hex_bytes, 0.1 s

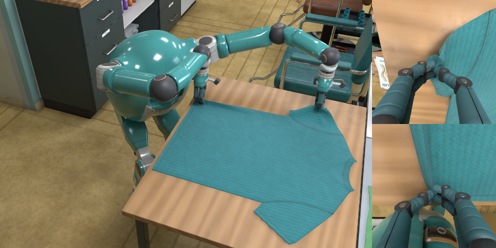R 71 1068 1451, 1 100 4, -34 4 -94, 0, tips 0 -8 145, 12 4 146, -12 4 146. L 570 1045 1380, 3 100 -1, -34 0 -94, 0, tips 0 7 146, 12 -4 147, -12 -5 147. Base. Camera 1211, 0 64 77, 100 -1 0

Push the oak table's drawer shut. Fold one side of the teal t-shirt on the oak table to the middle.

7FE80F7D58177FF802FFF8008008008008008008008008007FF8357887F4821800FF0800800800800800800800800800800800800
